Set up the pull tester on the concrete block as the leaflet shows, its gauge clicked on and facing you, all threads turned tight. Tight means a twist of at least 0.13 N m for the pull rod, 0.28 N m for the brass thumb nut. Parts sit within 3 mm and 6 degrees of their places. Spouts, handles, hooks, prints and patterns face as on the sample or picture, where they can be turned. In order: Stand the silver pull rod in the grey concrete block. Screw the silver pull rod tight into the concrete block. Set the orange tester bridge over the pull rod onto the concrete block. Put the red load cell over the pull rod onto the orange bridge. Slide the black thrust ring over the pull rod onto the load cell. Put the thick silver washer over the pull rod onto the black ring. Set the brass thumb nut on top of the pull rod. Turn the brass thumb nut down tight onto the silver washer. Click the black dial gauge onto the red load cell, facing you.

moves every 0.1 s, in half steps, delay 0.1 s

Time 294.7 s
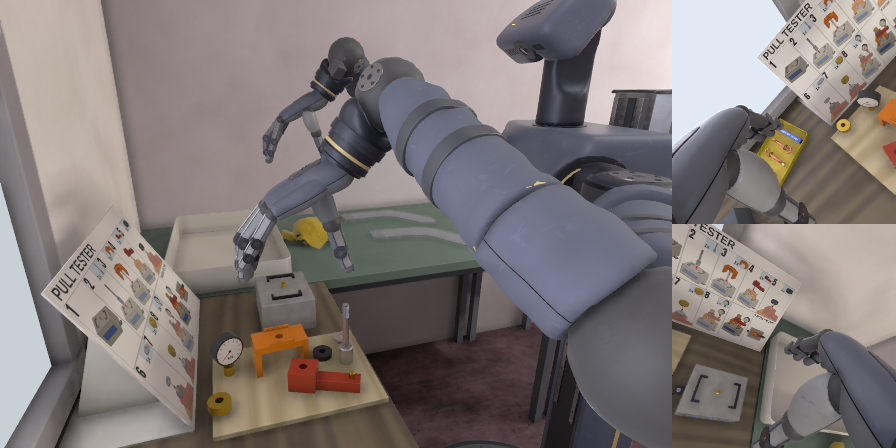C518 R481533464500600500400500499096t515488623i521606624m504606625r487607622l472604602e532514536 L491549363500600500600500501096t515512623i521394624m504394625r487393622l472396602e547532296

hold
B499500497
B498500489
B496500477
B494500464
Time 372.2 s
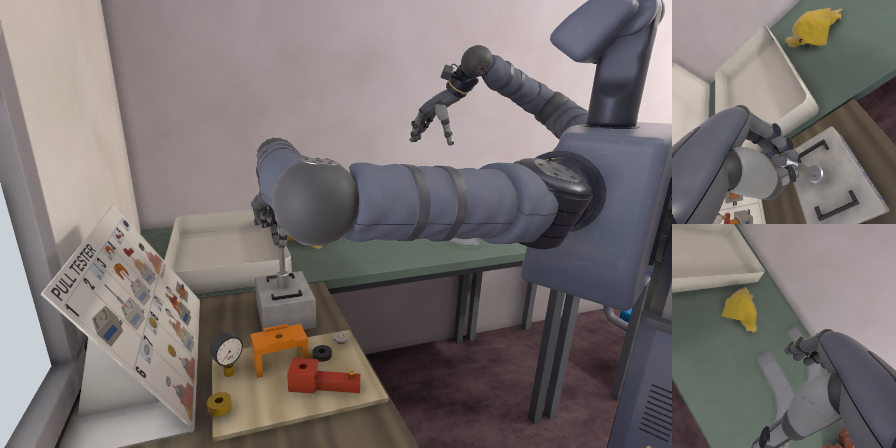C518 R566533534500600500429500571096t515488623i521606624m504606625r487607622l472604602e653514548 L471576457500600500516500401001t517461624i524444625m505445624r490459558l479460553e497528358

L499500502500588500500t496487495r499499498l500499498e484504541
L499500502500592500500
L499498502500594500500
L499498502499594497500t496487495r500498499l500499499
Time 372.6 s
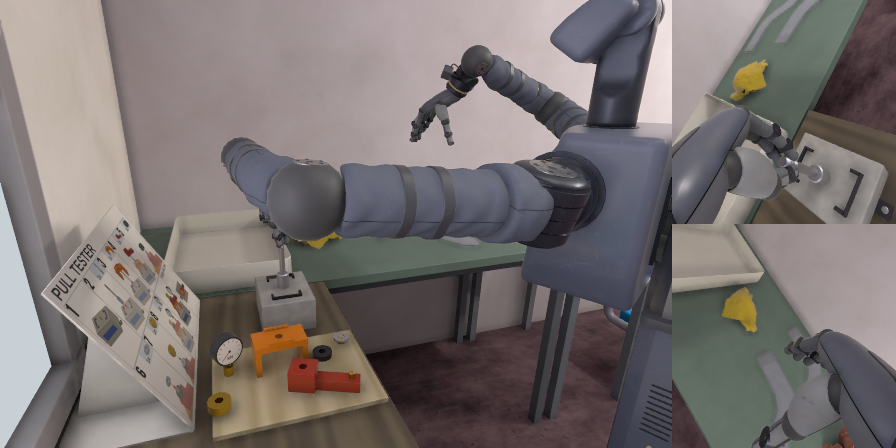C518 R566532534500600500429500571096t515488623i521606624m504606625r487607622l472604602e653514548 L471577457499600500453500412002t517461624i524444625m505444625r490459556l478459551e493529368

L501500503499594497500e484498594
L501500503500594500500
L501498503499596502500
L503498503498596499500
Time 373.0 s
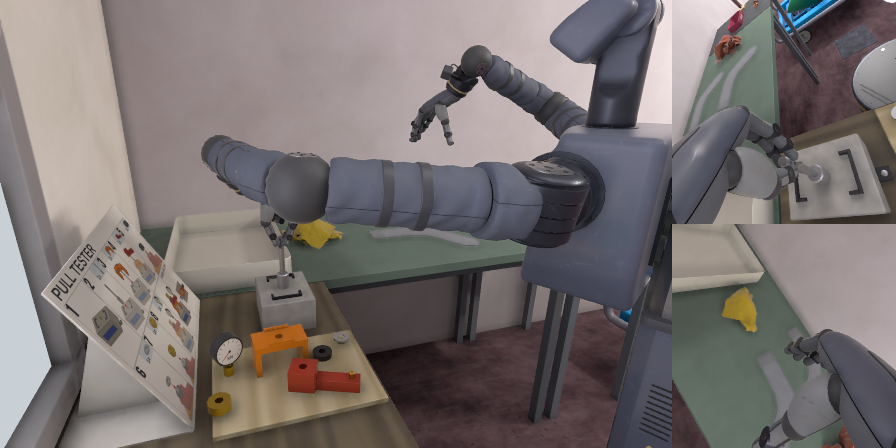C518 R566533534500600500429500571096t515488623i521606624m504606625r487607622l472604602e653514548 L470577458500600501408500461002t516461624i524444625m505444625r490457556l478458550e490530388

L503498503496594499500t495488495e508494603
L503498503497582501500
L504498501497550501500
hold
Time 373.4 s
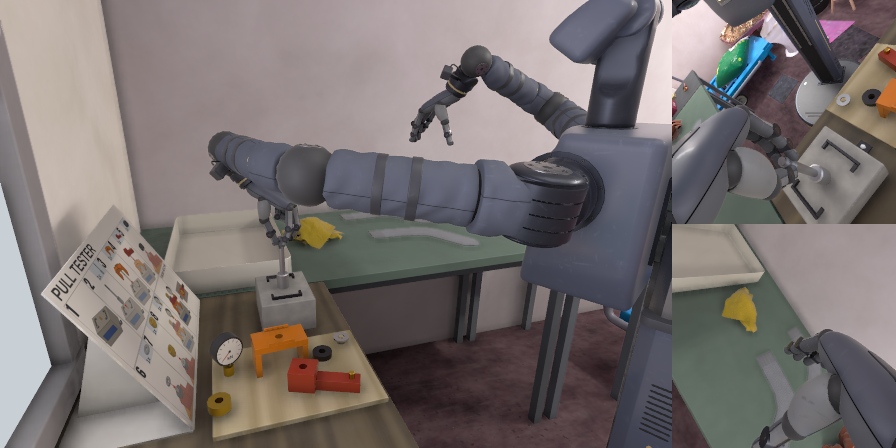C518 R566533534500600500429500571096t515488623i521606624m504606625r487607622l472604602e653514548 L470577458500600501401500515002t515461624i524444625m505444625r490457556l478458550e492529403

Lt501486495m500505497
hold
Lt501491497i499504499m500504499
L503498499498496499500t499498499i500501500m500501500
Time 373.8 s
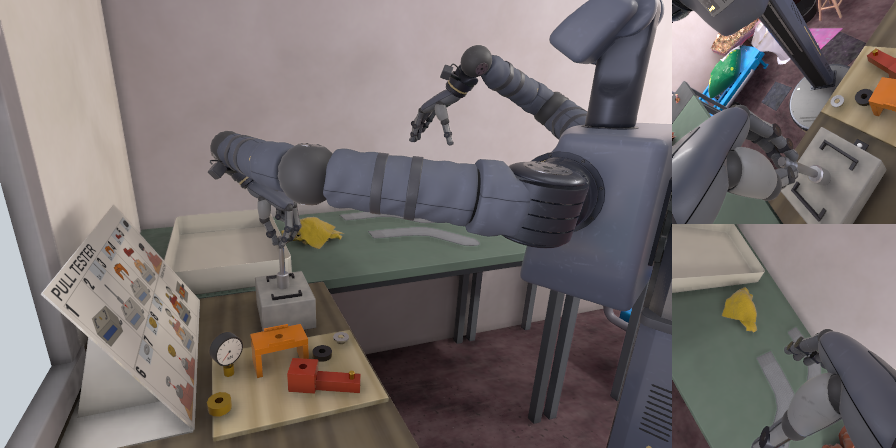C518 R566533534500600500429500571096t515488623i521606624m504606625r487607622l472604602e653514548 L470577458500600500401500516002t516461624i524445625m505444624r490457556l478458550e492529404

L503498499500488500500t499501500i500499500m500499500
L503498499500476500500t499502500i500497500m500497500
L503498499499458502500
L501500498499432502500e493496433
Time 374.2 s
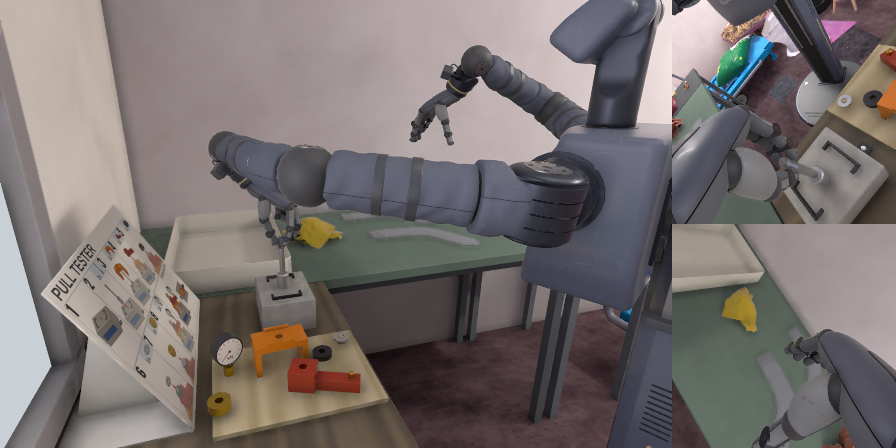C518 R566533534500600500429500571096t515488623i521606624m504606625r487607622l472604602e653514548 L471576458500600500400500498008t515464624i524442625m505442625r490457556l478458550e491530399

L501500498500410500500
L501498496501398498500
L501498496500396500500e508498390
L501498498502398501500
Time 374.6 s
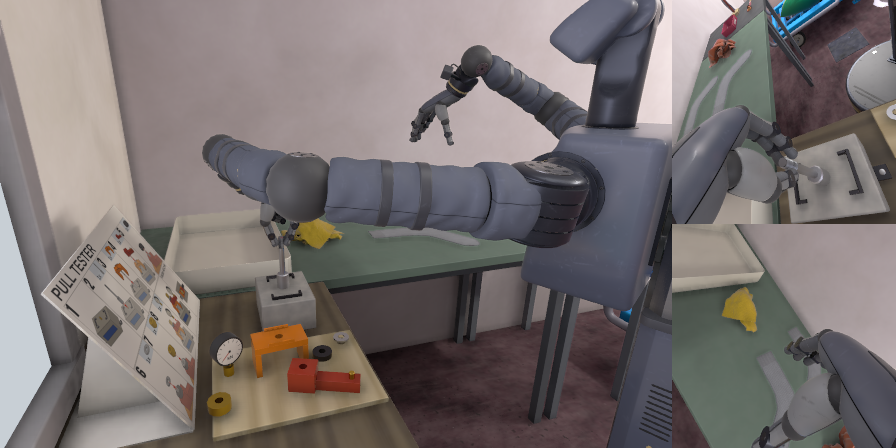C518 R566533534500600500429500571096t515488623i521606624m504606625r487607622l472604602e653514548 L470577458500600499425499434008t515464624i524441625m505441625r490457556l478458550e491529379

L502498501502398501500t500501500r500501501l500500501
L503500499502398501500e524490415
L503500499502402501500r500500501
L503498499502410501500
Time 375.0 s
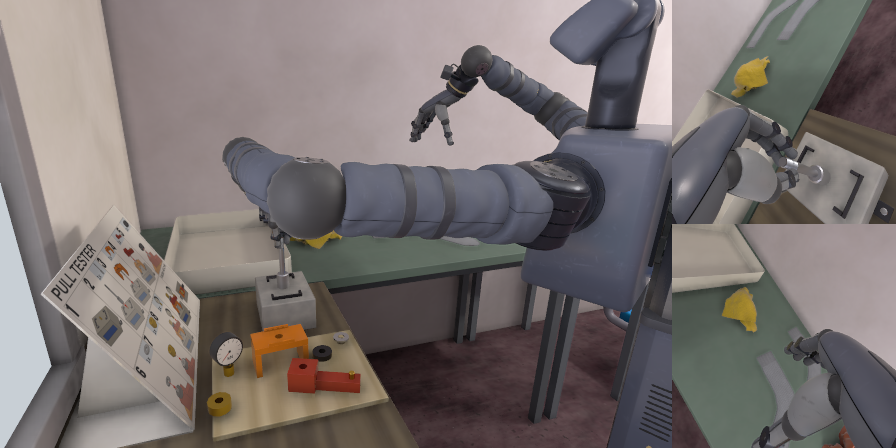C518 R566533534500600500429500571096t515488623i521606624m504606625r487607622l472604602e653515547 L471577457500600499489499401009t515465624i524441625m505441625r490458557l478458551e495528361

L502498501500416500500r500500501l500501501
L502500501501418498500
L501500503500418500500
L500500500500414500500l501500500
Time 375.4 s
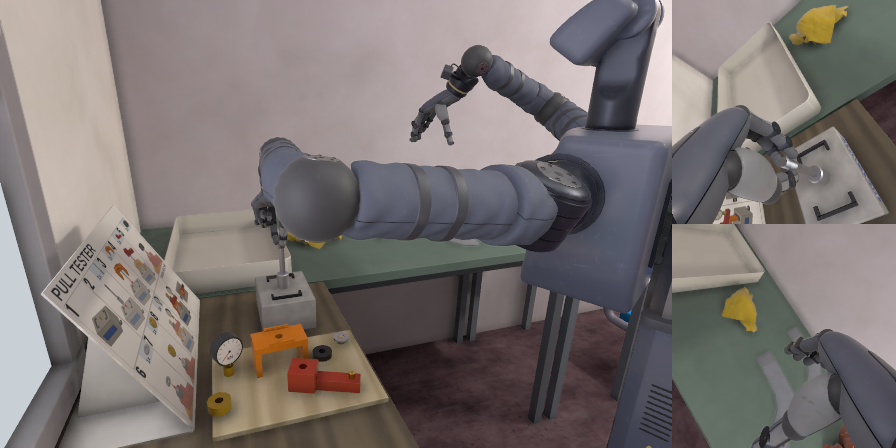C518 R566532534500600500429500571096t515488623i521606624m504606625r487607622l472604602e653515547 L471577458500600499547499412009t515465624i524441625m505441625r490458558l478459552e497526357

L499500502500408500500
L499500502500400500500
L499500502500396500500
L501498503499406502500
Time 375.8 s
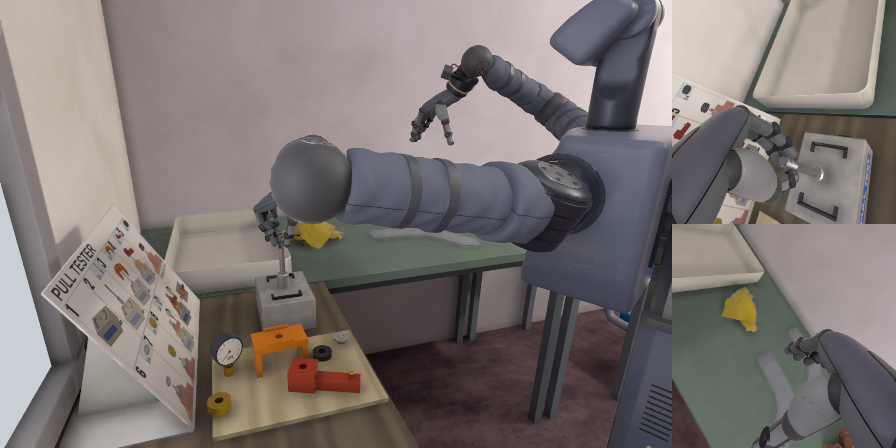C518 R566533534500600500429500571096t515488623i521606624m504606625r487607622l472604602e653515547 L471577458501600500593499464009t515465624i524441625m505441625r490458558l478459552e494522367

L499498502499442502500
hold
Lr500500502l500502502
Lt500501500i500499500m501500500r500500504l501502503
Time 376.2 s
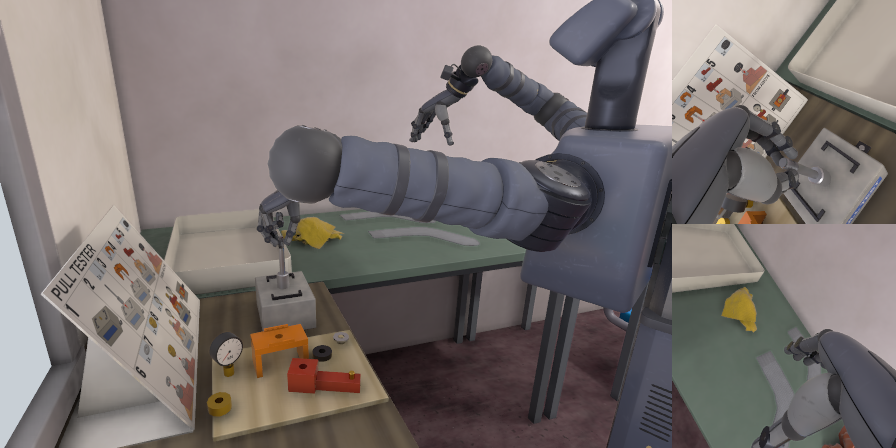C518 R566533534500600500429500571096t515488623i521606624m504606625r487607622l472604602e653515547 L471576458500600500599500489009t515465624i524441625m505441625r490458558l478459552e493520374

Lr500501504l500501506
Lt501500500i500501500r500502506l500500505
L502500501500502500500t500496500i500505500m500504500r500502505l500500504
L500500500500506500500
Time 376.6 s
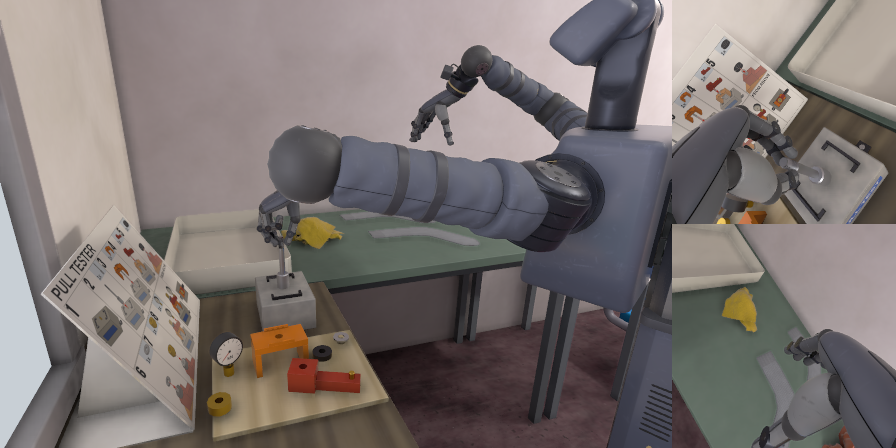C518 R566533534500600500429500571096t515488623i521606624m504606625r487607622l472604602e653515547 L471576458500600500599500488008t515465624i524442625m506441625r490460565l478461558e493520374

L500500500500512500500t500496500i499505500m500505500
L500500500500520500500t500499499i499502499m500501499
L501500498501540498500t501492497i499504498m500503498r500499499l501500499
L501502498501568498500t501486495i498506497m500505497r500500497l501500497
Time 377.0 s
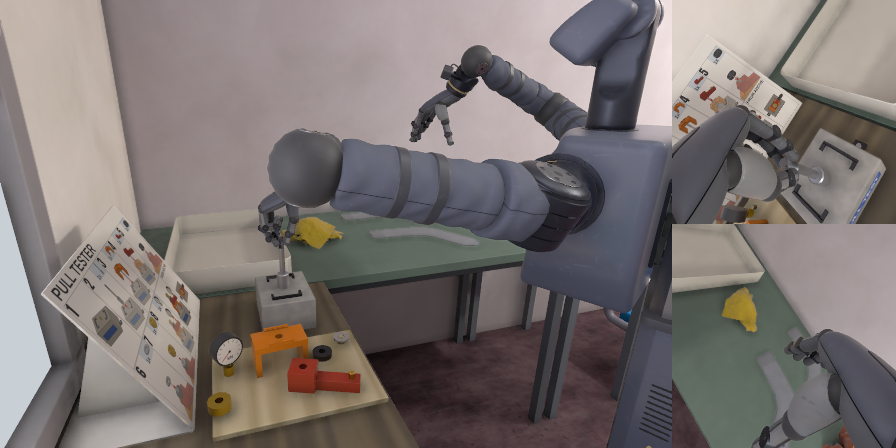C518 R566533534500600500429500571096t515488623i521606624m504606625r487607622l472604602e653515547 L471576458500600500596500471005t515464624i524444625m506443625r490460566l479461559e494522370

L501500498500586500500t501484494i498507497m500506497
L501500498500592500500t500486495r500500497e514518445
L500500500500592500500r500500497l500500498
L500500500502588501500i499508497m499507497r500500497l501500498
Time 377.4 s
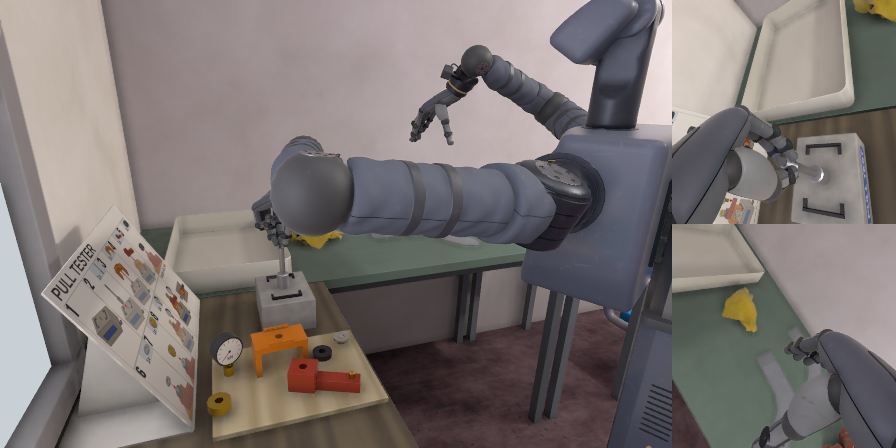C518 R566532534500600500429500571096t515488623i521606624m504606625r487607622l472604602e653514548 L471577458500600499559499419003t516462624i523444625m506444625r490460562l479461556e497526359

L500500500503584499500r500500497l501499498
L498500499500584500500r500500497l500499498
L498500499500586500500
L500500500500590500500t498487495i498506498m500505497r500499498l500500498e485506539
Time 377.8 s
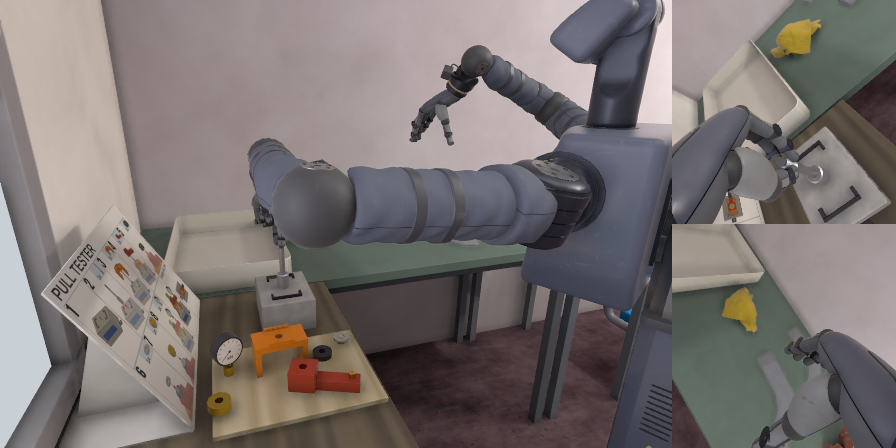C518 R566533534500600500429500571096t515488623i521606624m504606625r487607622l472604602e653514548 L471577458500600499501499400002t517462624i524445625m505445625r491460559l479460553e496529359

L499500502500592500500
L499500502500594500500r499499498l500499498
L499500502500594500500e483500579
L501500503500594500500
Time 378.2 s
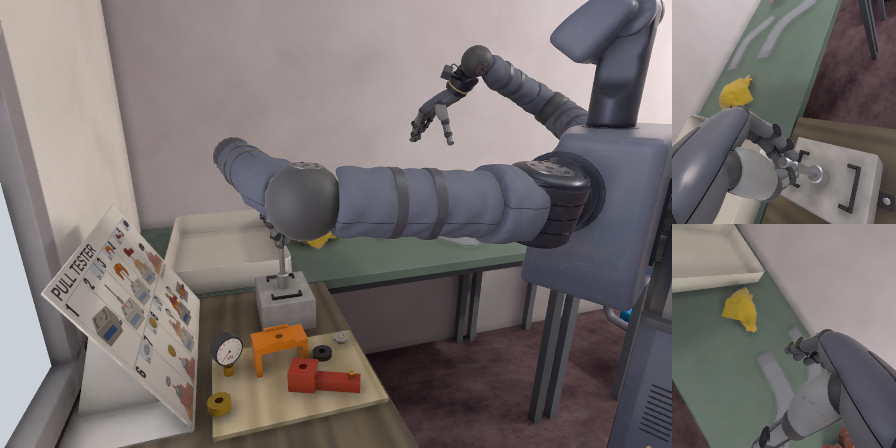C518 R566533534500600500429500571096t515488623i521606624m504606625r487607622l472604602e653514548 L471577458500600500438500421002t517461623i524445625m505445624r490459557l478459551e492530373

L501498503500594500500t497488496r500498499l500499499
L501498503500594500500
L501500503500594500500e503492599
L501500503497594501500
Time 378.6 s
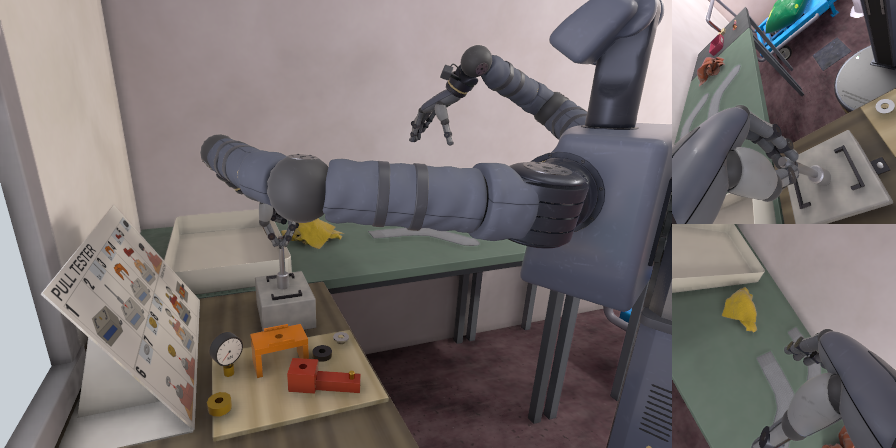C518 R566533534500600500429500571096t515488623i521606624m504606625r487607622l472604602e653514548 L470577458501600501403501478002t517461624i524445625m505445624r490457556l478458551e491530393

L503498503497582501500t496487495m500505498
L504498501497548501500
L502498501499518502500
hold
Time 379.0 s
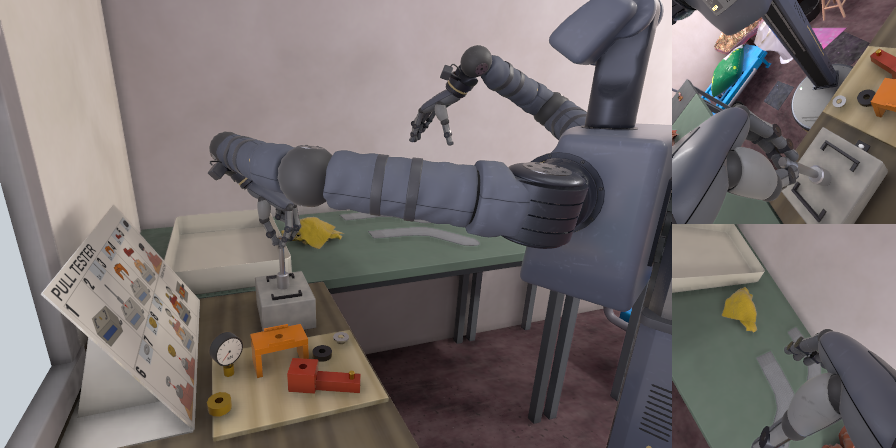C518 R566533534500600500429500571096t515488623i521606624m504606625r487607622l472604602e653514548 L470577458501600501401501516002t516461624i524445625m505445624r490457556l478458551e492530404

hold
L502500501497496501500t497492497i499505499m500503499
L502500501497490501500t499498500i500501500m500501500
L503498499499478502500t500501500i500499500m500499500
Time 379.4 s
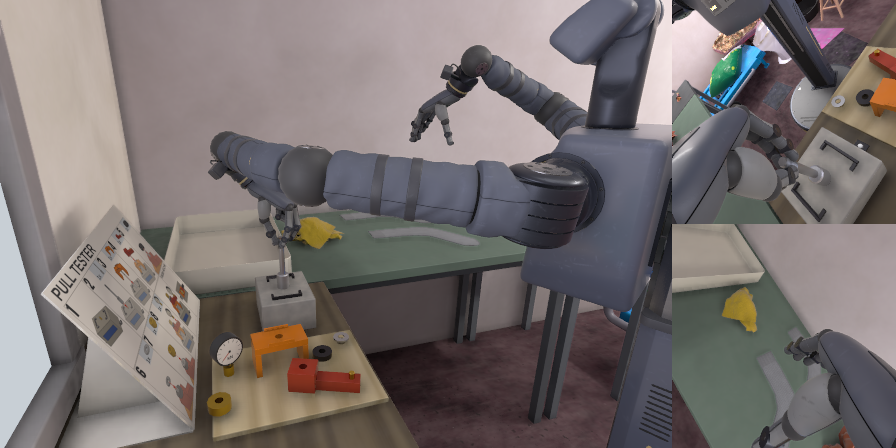C518 R566533534500600500429500571096t515488623i521606624m504606625r487607622l472604602e653514547 L470577458501600500401501513002t516462624i524445626m505445625r490457556l478458551e492530404

L503500499500464500500t500502500i500497500m500497500
L501500498500440500500e491502443
L501500498499416502500
L501498498499404502500e498498399
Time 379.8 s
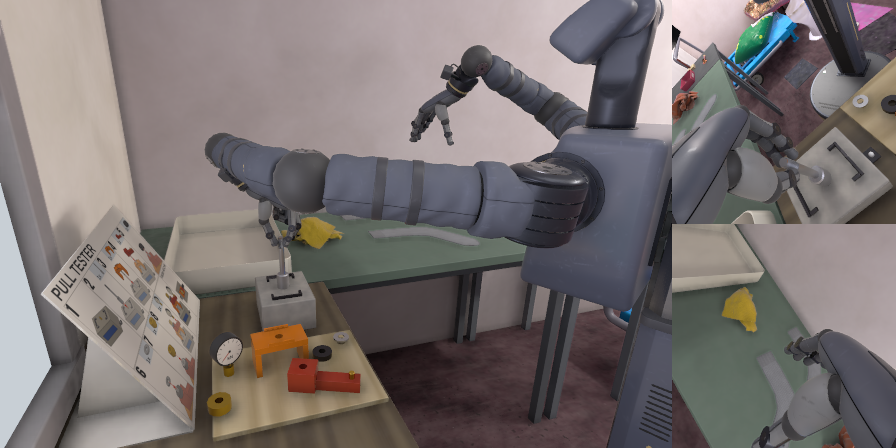C518 R566533535500600500429500571096t515488623i521606624m504606625r487607622l472604602e653514548 L471577458500600499404500471008t516465624i524442626m505442625r490457556l478458551e490530392

L501498496500402500500
L501500496500402500500
L501500498502402501500e518492402
L501498498502402501500
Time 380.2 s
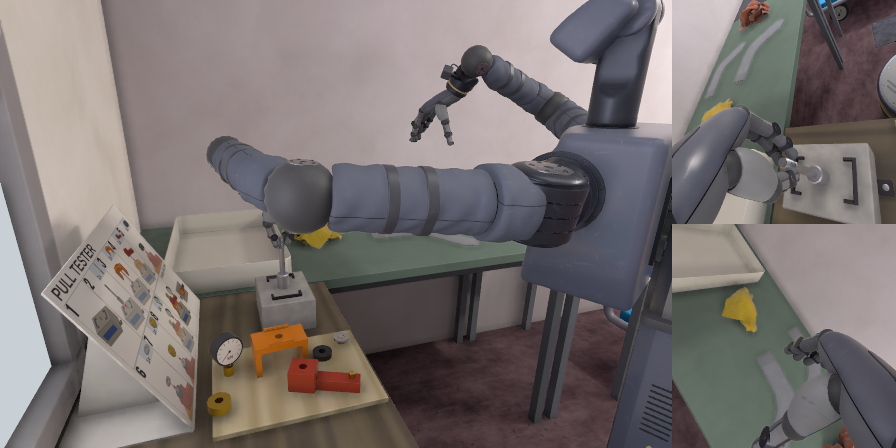C518 R566533534500600500429500571096t515488623i521606624m504606625r487607622l472604602e653514548 L471577458500600499447499415008t516465624i524442626m505442625r490457556l478458551e492530371

L503498499502402501500
L503500499502408501500
L502500501500412500500i500499500
L502500501500416500500
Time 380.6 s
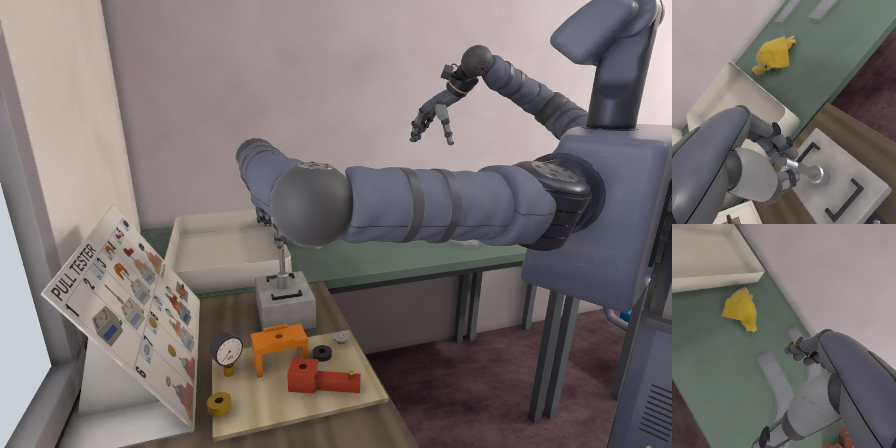C518 R566532534500600500429500571096t515488623i521606624m504606625r487607622l472604602e653515547 L471577457500600499512499401008t516464624i524441626m505442625r490457556l478458551e496528358

L501500503500418500500e505482493
L502500501500416500500r500500501l500500501
L502498501500414500500
L499500502500410500500
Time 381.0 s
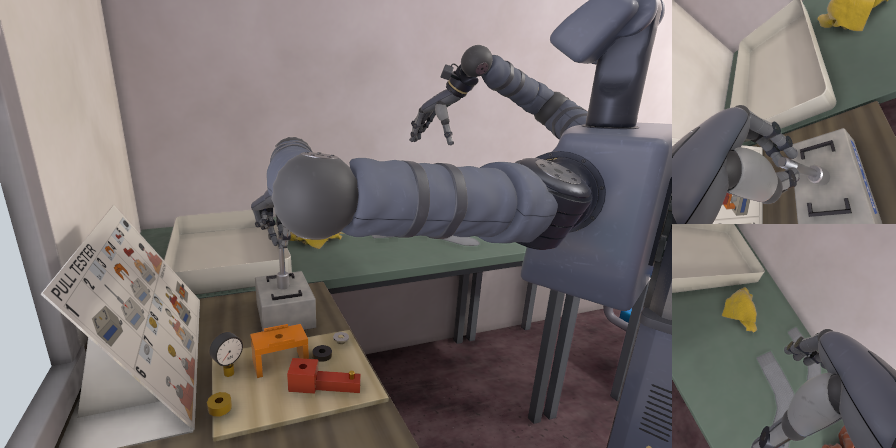C518 R566533534500600500429500571096t515488623i521606624m504606625r487607622l472604602e653514548 L472577458501600499567499426008t516464624i524441626m505441625r490457557l478458551e496525359

L499500504500406500500
L499500502499412502500r500501501l500501500e485474567
L502498501499446502500l500501501
L500498500r500501501
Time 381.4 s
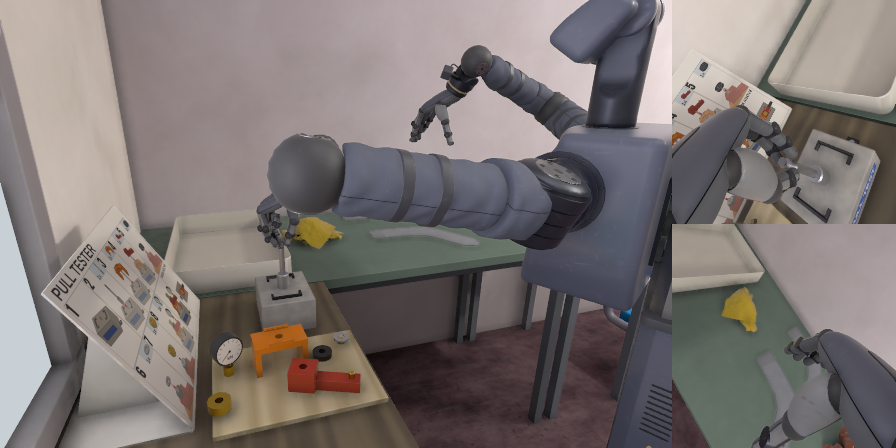C518 R566533535500600500429500571096t515488623i521606624m504606625r487607622l472604602e653514548 L472577458500600500596500473008t516464624i524441626m505441625r490458557l478459552e494521370

Lr500500501l501500501
hold
Lt499497501i499506500m501504501r500501508l501502507
L501500503500504500500
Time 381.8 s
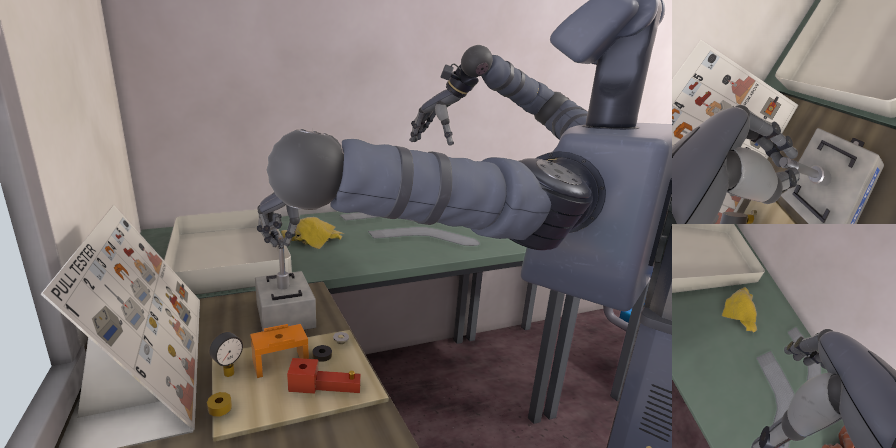C518 R566533534500600500429500571096t515488623i521606624m504606625r487607622l472604602e653514548 L471577458500600500597500474007t516464624i524441626m505442625r490459560l478459554e494521370

L500500500500508500500t499496500i500507499m501504500
L501500498500516500500i500503499m500502499
L501502498500528500500t501489496i499504498m500504497r500500499l500500499
L501502498501556498500t501485494i498506497m499506496r500500497l501500497
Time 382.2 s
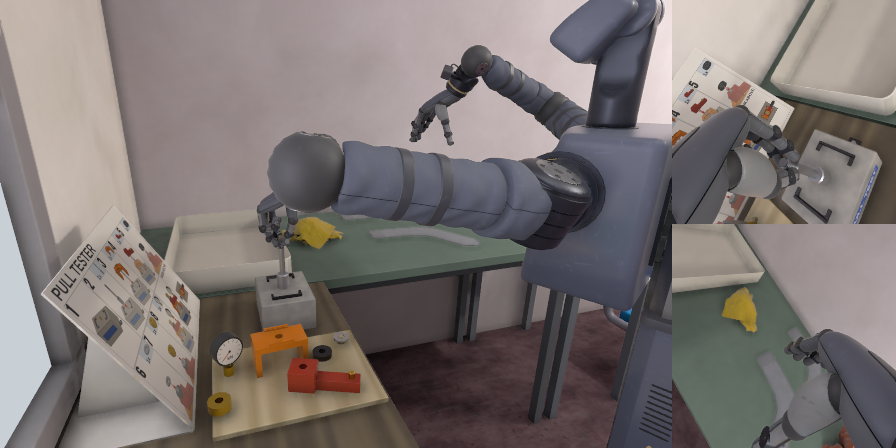C518 R566533534500600500429500571096t515488623i521606624m504606625r487607622l472604602e653514548 L471577458500600500593500462004t516463625i524445626m506444626r490460566l479461559e494522367

L501500498501582498500t501488495i498505497m500505497e515518444
L498500499500592500500t500490496i498506498r500500497l501499497
L498500499500590500500t499489496i498507498m500506498r500500497l501499498
L500498500502586501500t498488495i498508497l500500498
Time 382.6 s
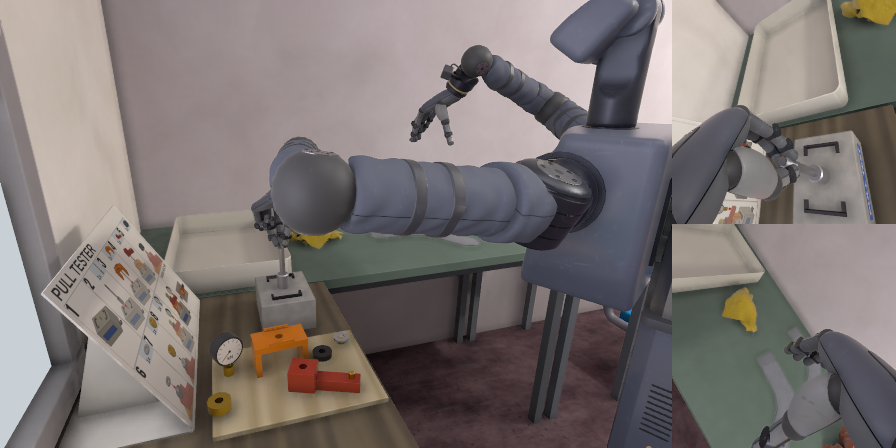C518 R566532534500600500429500571096t515488623i521606624m504606625r487607622l472604602e653514548 L471577457501600499553499415002t518461624i524443626m506445625r490460562l479460555e497526358

L500498500502584501500t498486495i498509496m500506497r500500497l500500498
L500498500500584500500i498509497l500500498
L500500500500588500500t497486495r500499497l500499498
L500500500500592500500l500499498
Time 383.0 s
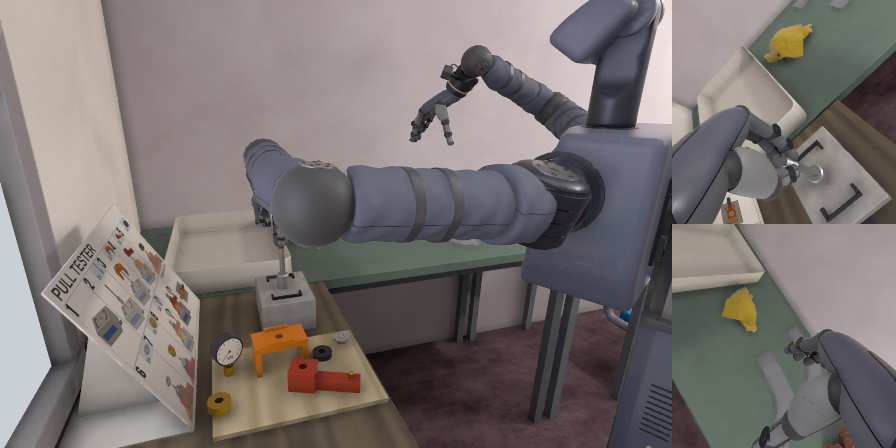C518 R566533534500600500429500571096t515488623i521606624m504606625r487607622l472604602e653514548 L471577457500600499494499400002t518461624i524444626m506445625r490460559l479460553e495529360

L499500502500596500500
L501500503500600500500r499499498l500499499
L502500501502600501500
L502500501500600500500
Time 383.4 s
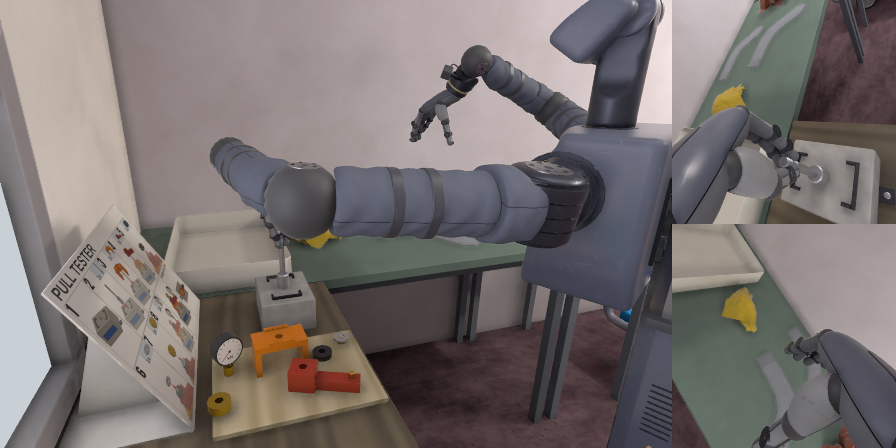C518 R566533534500600500429500571096t515488623i521606624m504606625r487607622l472604602e653514548 L470577458500600500430500428002t518461624i524444626m506445625r490458557l478459551e491531376

L502500501500600500500e491492608
L502500501500600500500
L502498501499600502500t496486495i498508497m500505498r500499499e506490603
L502498501497588501500
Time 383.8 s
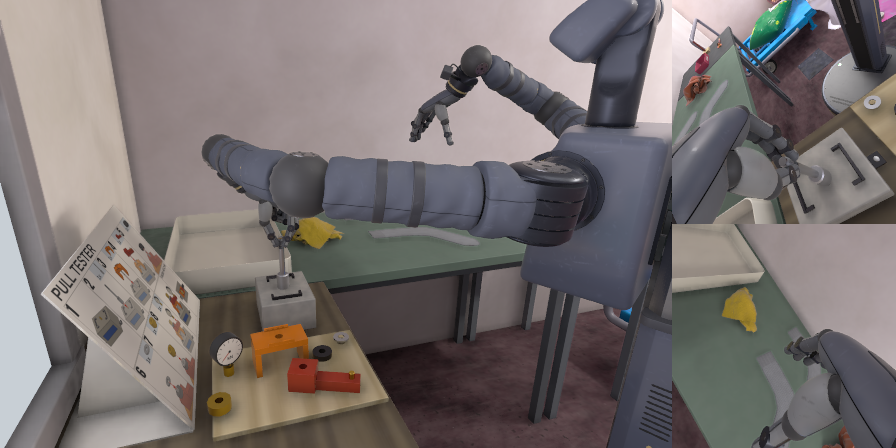C518 R566533534500600500429500571096t515488623i521606624m504606625r487607622l472604602e653514548 L470577458501600501400501493001t519461624i524444626m506447624r490458556l478459551e491531398

L502498501497552501500t493486495m500502499
hold
L501498498
Lt491487494i498509496
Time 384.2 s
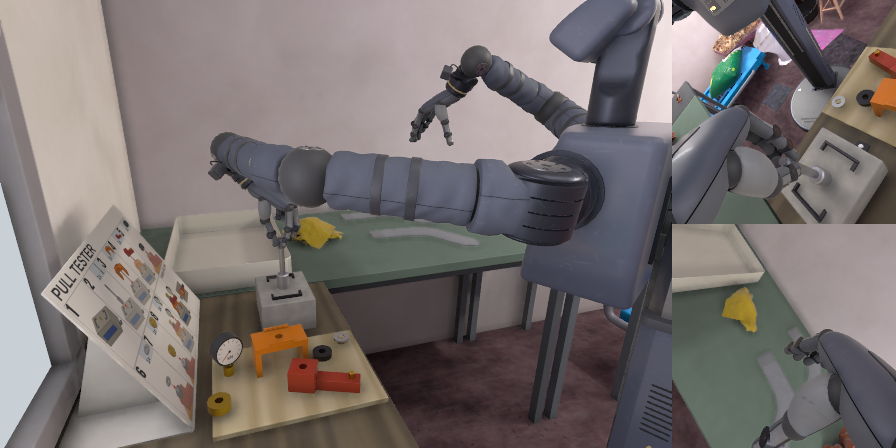C518 R566533534500600500429500571096t515488623i521606624m504606625r487607622l472604602e653514548 L470577458501600500401501516000t520460624i524444626m506448624r490457556l478459551e492530404

Lt493491497i499506498
L503498499492496503500t498498500i500501500m500501500
L502498501485488505500t500501500i500499500m500499500e505484515
L502498501481476504500t500502500i499497500m500497500
L499500502482464502500t499503500i500496500m500495500
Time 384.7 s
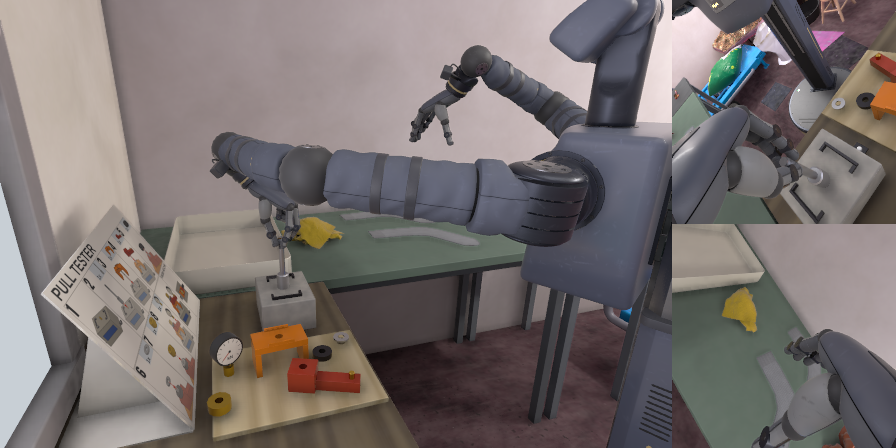C518 R566533534500600500429500571096t515488623i521606624m504606625r487607622l472604602e653515547 L471577459500600493401501510002t521462625i525443626m505448624r490457556l478459551e493529407

L497508501483450500500t498505500i500494500m500493501r500500501l500500501
L498518499481440499500t496514499i500487500m500484501r500500503
L496528499482438497500t495514499r500501504l500502505
L497536501485438494500t496510500m501489501r500502507l500501503e494514470
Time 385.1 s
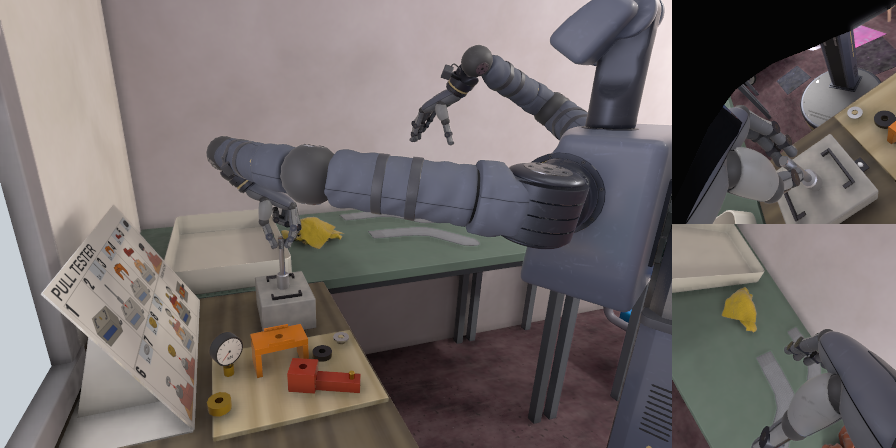C518 R566532534500600500429500571096t515488623i521606624m504606625r487607622l472604602e653515547 L471579458506598481404500472022t519471624i524433626m506436625r490458558l478459552e492532404

L496544500486436492500r500501504l501503504
L496548500486436492500t499500500r500499503l501502503
L496550499490438492500r500500502l501501503
L497548497494438493500r500500502
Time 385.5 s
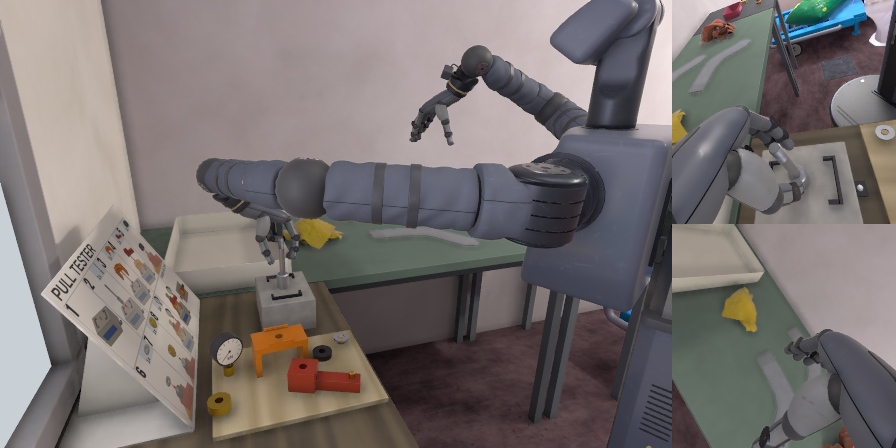C518 R566533534500600500429500571096t515488623i521606624m504606625r487607622l472604602e653515547 L470589458522595477427500432034t516478624i524428626m506429626r490458563l479462557e490536396

L498542495497438497500e497510424
L500536496500438500500r500500501l500500501e501502417
L500526496502438501500r500501501e505498414
L500516496502444501500
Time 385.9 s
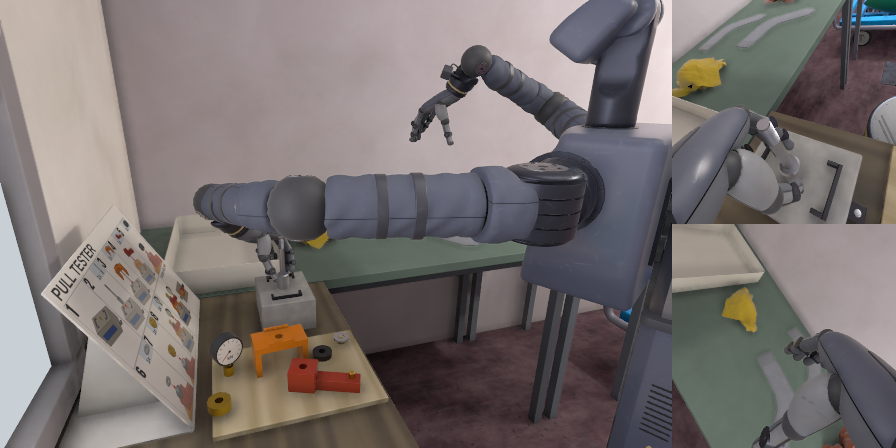C518 R566533534500600500429500571096t515488623i521606624m504606625r487607622l472604602e653514548 L470597458532594487464499407034t516477624i524428626m506429626r490459565l479461559e491538380

L501506498500468500500r500501501l500499501
L500500500500490500500
hold
hold
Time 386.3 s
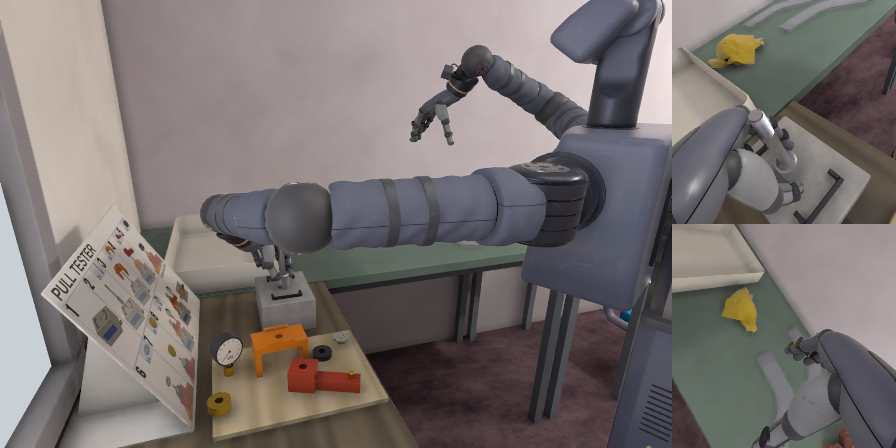C518 R566533534500600500429500571096t515488623i521606624m504606625r487607622l472604602e653514548 L470599458534594494484500401034t516477624i524428626m506429626r490460566l478461560e491537375

L500500500502502501500t499496500i500507499m500506499
L501500498502504501500
L500500500500506500500i500507500m500505500
Lt500497500i500505500m500499500
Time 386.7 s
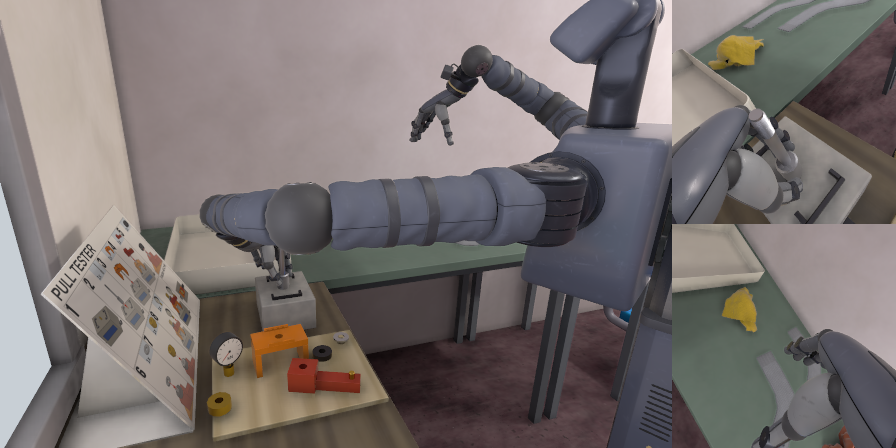C518 R566533534500600500429500571096t515488623i521606624m504606625r487607622l472604602e653514548 L470599458534594494482501402026t515474624i524434625m506433625r490460566l478461560e491538375

L502500501500506500500t500497500i500499500m500499500
L501500498500510500500t500497500
L500500500500516500500t500501500i499502500
L499500502500524500500t501493498i499507499m500505499r500500499l501500499
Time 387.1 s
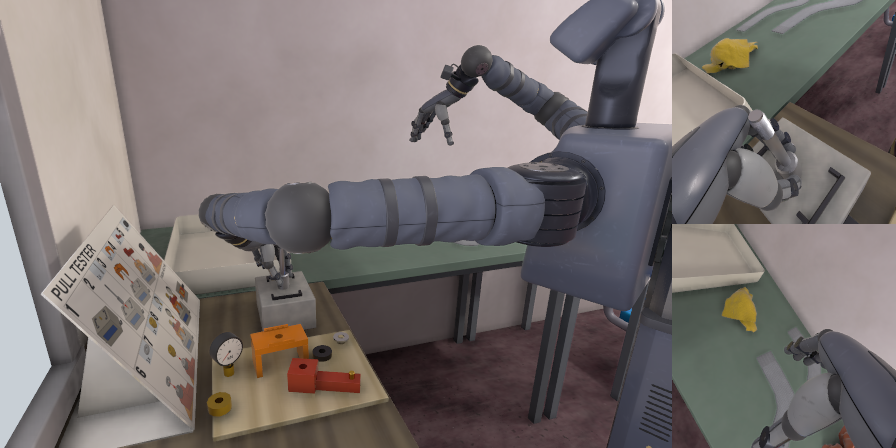C518 R566532534500600500429500571096t515488623i521606624m504606625r487607622l472604602e653514548 L470599458534594492476500403024t515472624i524433626m506432625r490460566l478461560e491538378

L500500504500548500500t501485495i499512497m499508497r500500497l501500497
L502500505499572502500t501487497i499509498m500507498e496508601
L502500505499582502500t500486496i498510497r500500497
L502498505500584500500t499484495i498510496m500505498r500500497l501500498
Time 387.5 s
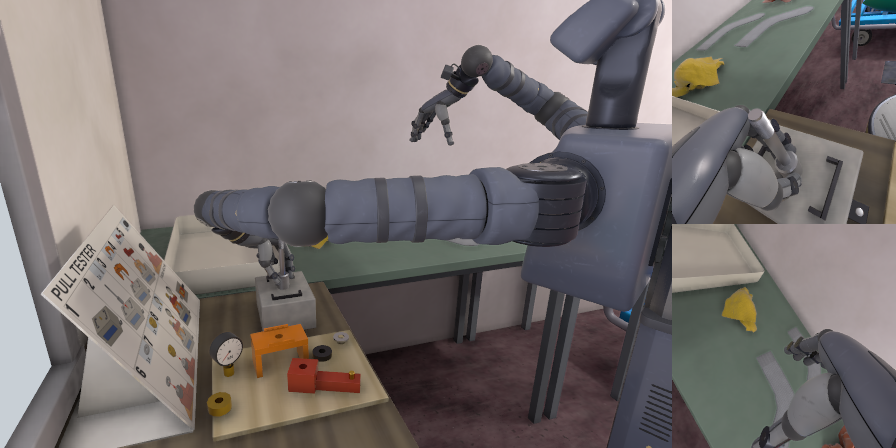C518 R566533534500600500429500571096t515488623i521606624m504606625r487607622l472604602e653515547 L470599458527594480440500420020t517471624i524436626m506436624r490460563l479461557e490540396

L505498504498584499500t498482494i498512496m500506498l501500498
L506498502498584499500t498480493i498514496m500507498r500500497l500500498e532502613
L506498500500580500500t497479493r500500497l500500498
L506498500499574502500t496479493l500500498e526488572
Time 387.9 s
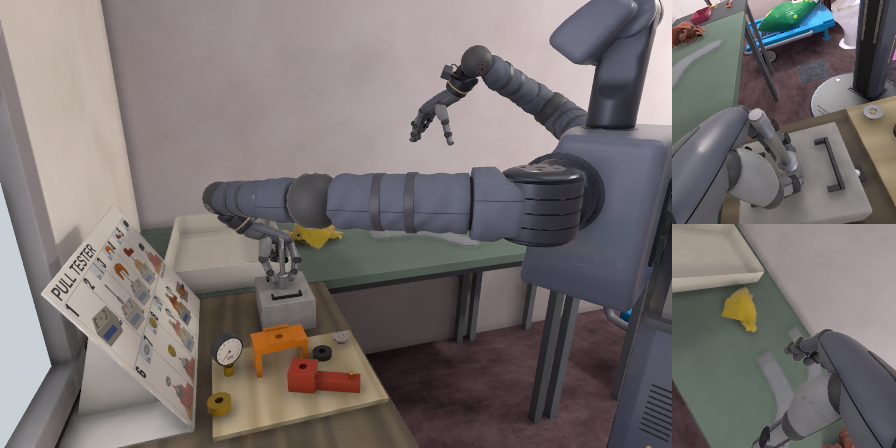C518 R566532534500600500429500571096t515488623i521606624m504606625r487607622l472604602e653514547 L471599459511594468405501468019t519470624i523436626m506437624r490460560l479461555e496542418

Re500500500 L503498499499554502500t494479492r500499497l500499498
L501498503500526500500e512486526
Lt492480492i499511496m500507497l500499498
hold
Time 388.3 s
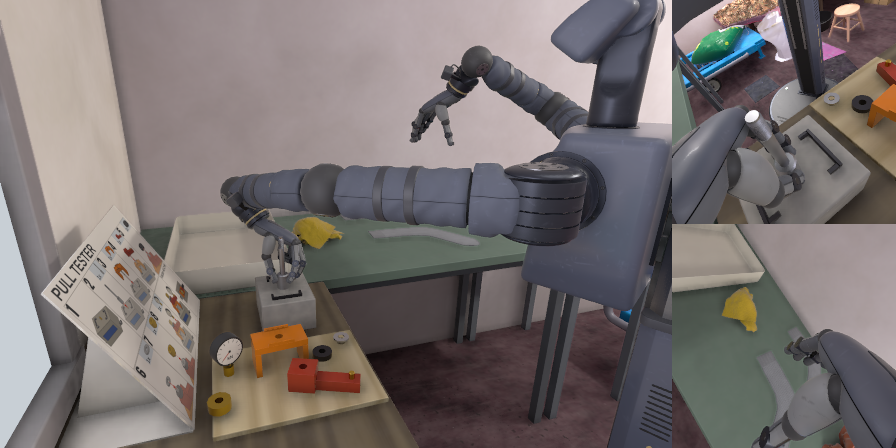C518 R566533534500600500429500571096t515488623i521606624m504606625r487607622l472604602e653514548 L471599458501594466400501498017t521469624i523438626m506436624r490460557l479460553e498539424

L500500500500500500500t490480492r499499499l500499499
hold
hold
Lt489480492m501507498r500498499
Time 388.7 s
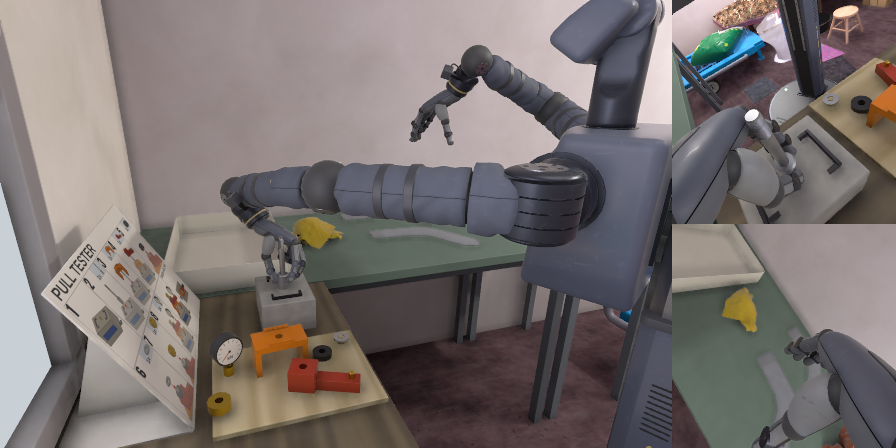C518 R566532534500600500429500571096t515488623i521606624m504606625r487607622l472604602e653514548 L471599458502594466400501498017t520469624i524438625m506436624r490458556l478459551e498540424

hold
L500500500500500500500
Lt488480492
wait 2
Lt494488496i499506498m500505499
L500498504t498497500i500501500m500501500
L500496504499504502500t500501500i500499500m500499500
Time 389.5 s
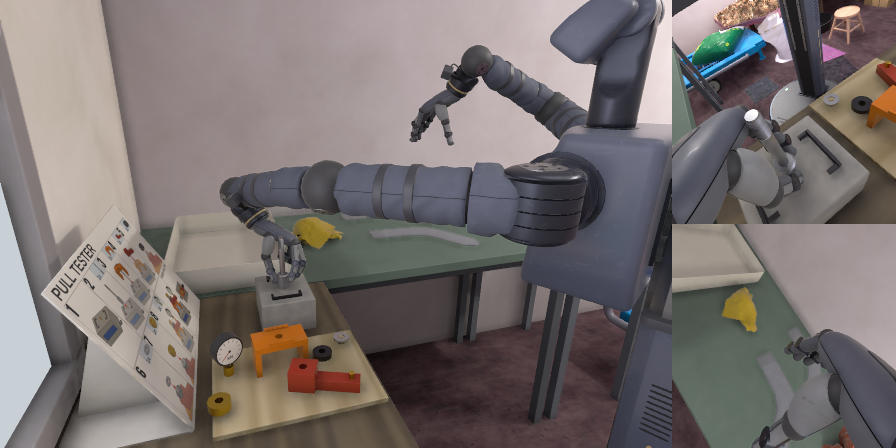C518 R566533534500600500429500571096t515488623i521606624m504606625r487607622l472604602e653514548 L471599458502594466400501497018t520469624i524438625m505436624r490457556l478459551e498540424

Lt499502500i500498500m500498500
Lt499503500i500497500m500496500
Lt499505500i500494500m500494500r500500501l500500501
Lt497515500i500484500m500486501r500502504
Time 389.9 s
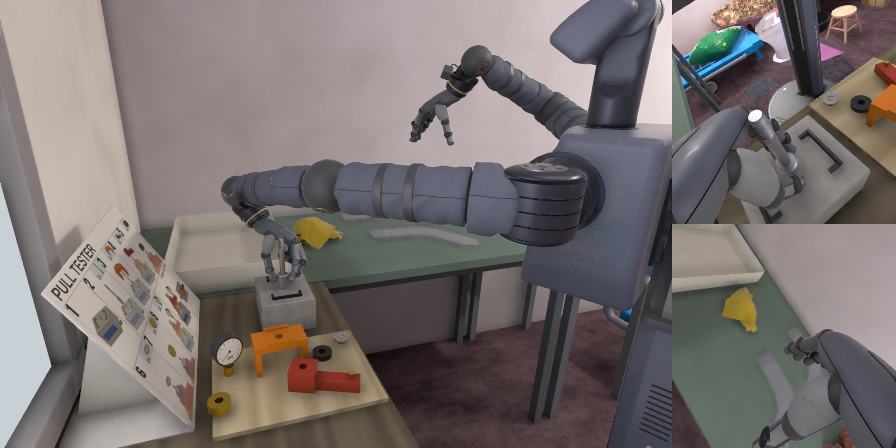C518 R566533534500600500429500571096t515488623i521606624m504606625r487607622l472604602e653514548 L471599459501594466400500499024t520473624i524434626m505432624r490457556l478459551e498539425

L500500500t496521500i499478500m501479501r500501504l501502505
Lt496522500i499479500m501480501r500502507l500501503
Lr500501505
Lr500500503l501502503
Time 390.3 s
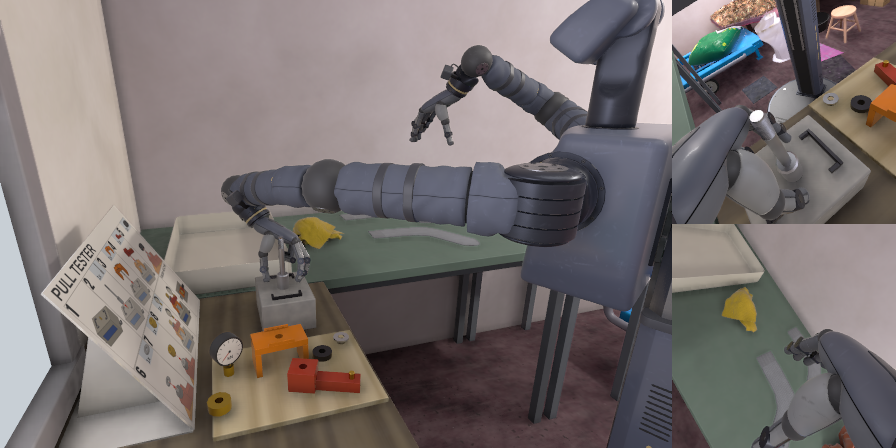C518 R566533534500600500429500571096t515488623i521606624m504606625r487607622l472604602e653514548 L471599459501594465400500499068t516494625i524411626m506411626r490459562l478460555e499539425

Lt499502500r500500502l501502503
Lr500500502l501501503
hold
L500494500l500500501
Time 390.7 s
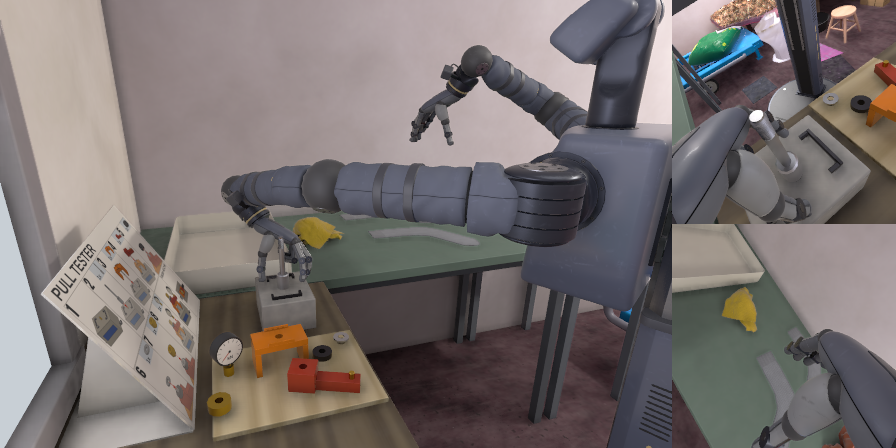C518 R566533534500600500429500571096t515488623i521606624m504606625r487607622l472604602e653514548 L471599459501594465400500499075t515498624i523408626m506408626r490460565l479461558e498539425

L500484500r500500501l500500501
Re500500500 L500468500502496501500e495472492
L501444498502490501500e493454480
L502426494504480500500e487446461
